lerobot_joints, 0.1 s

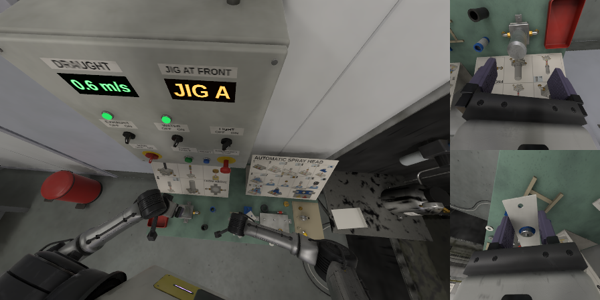R joints 31 22 -98 101 29 -84 130, 229 -49 91, -1 -11 -99, 62 78 -9, 45. L joints -25 40 -18 141 26 -99 41, 196 265 246, 0 0 -100, 0 100 0, 94. Torso joints 518. Base. Camera 219 20 940, 41 14 -90, 32 -95 0
{"right_j1.pos": 31.0, "right_j2.pos": 21.5, "right_j3.pos": -97.5, "right_j4.pos": 101.4, "right_j5.pos": 29.3, "right_j6.pos": -83.9, "right_j7.pos": 129.7, "right_grip.pos": 48, "left_j1.pos": -25.5, "left_j2.pos": 40.3, "left_j3.pos": -17.8, "left_j4.pos": 140.9, "left_j5.pos": 25.6, "left_j6.pos": -99.2, "left_j7.pos": 41.3, "left_grip.pos": 100, "t1.pos": 517.6, "forward.pos": 0.0, "left.pos": 0.0, "turn_left.pos": 0.0}

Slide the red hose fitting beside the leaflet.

{"right_j1.pos": 30.6, "right_j2.pos": 29.7, "right_j3.pos": -92.4, "right_j4.pos": 104.5, "right_j5.pos": 31.4, "right_j6.pos": -80.4, "right_j7.pos": 134.0, "right_grip.pos": 36, "left_j1.pos": -25.4, "left_j2.pos": 40.3, "left_j3.pos": -17.9, "left_j4.pos": 141.0, "left_j5.pos": 25.6, "left_j6.pos": -99.4, "left_j7.pos": 41.3, "left_grip.pos": 100, "t1.pos": 516.9, "forward.pos": 0.0, "left.pos": 0.0, "turn_left.pos": 0.0}
